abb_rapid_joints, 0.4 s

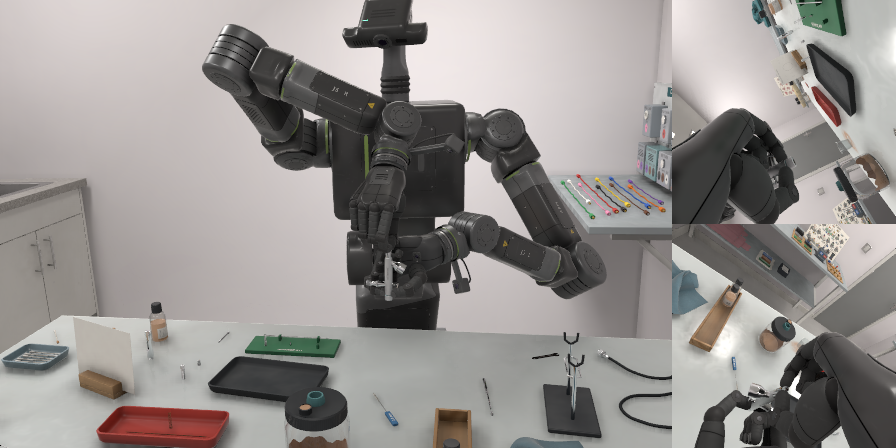R joints 125 15 -116 114 77 -80 116, 440 -40 218, 7 -4 -100, 95 -31 8, 0, tips 18 35 106, 19 54 108, 6 43 71, -10 40 64, -21 39 58. L joints 27 25 -45 122 38 -39 -77, 446 -44 152, 91 -33 -24, 34 94 0, 0, tips 18 -35 106, 19 -54 108, 7 -45 63, -10 -43 56, -22 -42 51. Torso joints 368. Base. Camera 1378 -68 502, -97 -5 -24, -4 100 -4
T_ROB_R: MoveAbsJ [125.4,14.6,-116.0,113.8,76.9,-79.8,116.1], vmax, fine, tool0;
T_ROB_R: g_MoveTo 0.0;
T_ROB_R: Set_thumb [18.0,35.3,105.9];
T_ROB_R: Set_index [19.1,54.3,107.7];
T_ROB_R: Set_middle [6.4,43.3,71.2];
T_ROB_R: Set_ring [-9.6,40.1,63.6];
T_ROB_R: Set_little [-21.2,39.4,57.7];
T_ROB_L: MoveAbsJ [27.3,25.4,-45.4,121.8,37.6,-38.9,-77.5], vmax, fine, tool0;
T_ROB_L: g_MoveTo 0.0;
T_ROB_L: Set_thumb [18.3,-34.9,105.9];
T_ROB_L: Set_index [18.8,-54.5,107.6];
T_ROB_L: Set_middle [6.6,-45.3,62.9];
T_ROB_L: Set_ring [-10.0,-42.7,55.9];
T_ROB_L: Set_little [-22.0,-41.6,50.5];
Set_torso [368.2];
Set_base [0.0,0.0,0.0];

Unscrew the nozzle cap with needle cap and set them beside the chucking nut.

T_ROB_R: MoveAbsJ [124.3,26.1,-116.4,119.2,68.4,-61.9,90.0], vmax, fine, tool0;
T_ROB_R: g_MoveTo 0.5;
T_ROB_R: Set_thumb [17.5,37.6,105.3];
T_ROB_R: Set_index [18.8,51.5,106.9];
T_ROB_R: Set_middle [6.5,44.4,67.4];
T_ROB_R: Set_ring [-9.6,41.3,60.0];
T_ROB_R: Set_little [-21.2,40.4,54.9];
T_ROB_L: MoveAbsJ [27.2,25.4,-45.4,121.7,37.7,-38.8,-77.5], vmax, fine, tool0;
T_ROB_L: Set_thumb [20.3,-54.9,94.1];
T_ROB_L: Set_index [24.0,-34.4,89.9];
T_ROB_L: Set_middle [6.6,-45.4,63.0];
T_ROB_L: Set_ring [-10.5,-42.2,56.5];
T_ROB_L: Set_little [-21.5,-41.6,50.9];
Set_torso [369.2];
